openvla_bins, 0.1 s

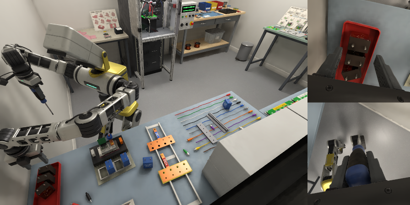R -598 -39 774, 0 72 69, -90 -30 31, 29. L -538 282 682, -1 72 69, 92 -27 29, 60. Base. Camera 807, 0 -72 -69

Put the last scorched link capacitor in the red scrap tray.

128 128 128 128 128 128 1 128 120 121 128 128 128 138 128 128 128
